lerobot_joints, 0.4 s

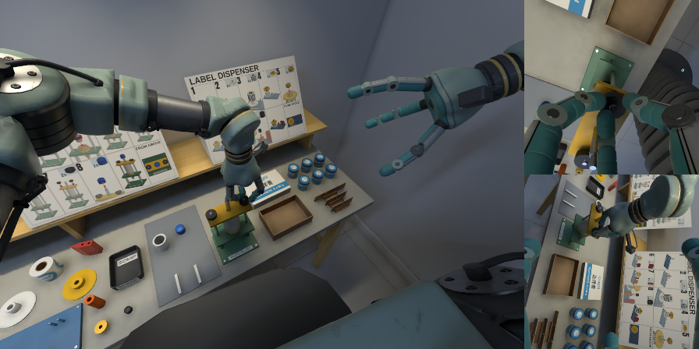R joints 27 126 -31 124 -23 56 146, 338 -329 1272, 38 71 -60, 90 -15 40, 142, tips 0 -82 147, 71 41 147, -71 41 147. L joints 107 -5 -115 88 -93 77 -54, 446 -99 1033, 0 0 -100, -47 -88 -1, 14, tips 0 21 149, 17 -5 148, 1 -6 140. Torso joints 464. Base. Camera 101 -31 1499, 64 -23 -74, -34 -94 0
{"right_j1.pos": 26.6, "right_j2.pos": 125.8, "right_j3.pos": -31.1, "right_j4.pos": 123.7, "right_j5.pos": -22.5, "right_j6.pos": 56.2, "right_j7.pos": 146.2, "right_grip.pos": 100, "right_thumb_x.pos": 0.0, "right_thumb_y.pos": -81.8, "right_thumb_z.pos": 146.7, "right_index_x.pos": 70.7, "right_index_y.pos": 40.7, "right_index_z.pos": 146.7, "right_middle_x.pos": -70.7, "right_middle_y.pos": 40.7, "right_middle_z.pos": 146.7, "left_j1.pos": 106.5, "left_j2.pos": -5.2, "left_j3.pos": -115.3, "left_j4.pos": 87.9, "left_j5.pos": -92.9, "left_j6.pos": 76.7, "left_j7.pos": -54.2, "left_grip.pos": 10, "left_thumb_x.pos": 0.0, "left_thumb_y.pos": 21.4, "left_thumb_z.pos": 149.3, "left_index_x.pos": 16.6, "left_index_y.pos": -5.5, "left_index_z.pos": 148.1, "left_middle_x.pos": 1.1, "left_middle_y.pos": -6.0, "left_middle_z.pos": 139.6, "t1.pos": 464.1, "forward.pos": 0.0, "left.pos": 0.0, "turn_left.pos": 0.0}

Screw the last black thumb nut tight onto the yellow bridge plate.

{"right_j1.pos": 26.5, "right_j2.pos": 125.6, "right_j3.pos": -31.1, "right_j4.pos": 123.4, "right_j5.pos": -22.6, "right_j6.pos": 56.3, "right_j7.pos": 146.1, "right_grip.pos": 100, "right_thumb_x.pos": 0.0, "right_thumb_y.pos": -81.8, "right_thumb_z.pos": 146.7, "right_index_x.pos": 70.7, "right_index_y.pos": 40.7, "right_index_z.pos": 146.8, "right_middle_x.pos": -70.7, "right_middle_y.pos": 40.7, "right_middle_z.pos": 146.8, "left_j1.pos": 106.8, "left_j2.pos": -5.2, "left_j3.pos": -114.9, "left_j4.pos": 87.6, "left_j5.pos": -92.6, "left_j6.pos": 77.6, "left_j7.pos": -37.1, "left_grip.pos": 27, "left_thumb_x.pos": 0.0, "left_thumb_y.pos": 30.1, "left_thumb_z.pos": 147.0, "left_index_x.pos": 25.3, "left_index_y.pos": -13.9, "left_index_z.pos": 146.4, "left_middle_x.pos": -20.5, "left_middle_y.pos": -13.5, "left_middle_z.pos": 145.1, "t1.pos": 464.2, "forward.pos": -0.1, "left.pos": 0.1, "turn_left.pos": 0.0}
